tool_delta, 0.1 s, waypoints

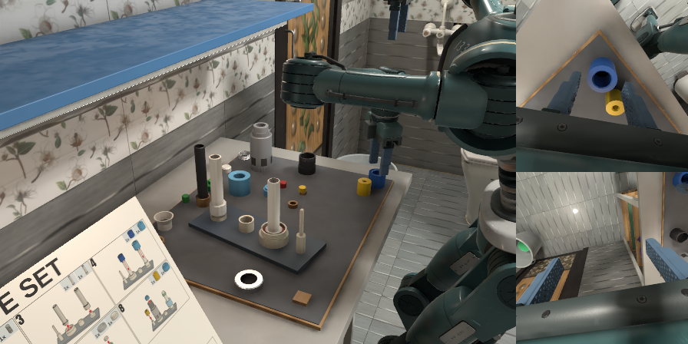R 372 236 1282, 0 100 0, -45 0 -89, 110. L 292 509 1028, -1 100 0, 16 0 -99, 55. Base. Camera 1427, -1 46 89, 100 1 0

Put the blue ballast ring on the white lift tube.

R500501500 L499500512 B500500500
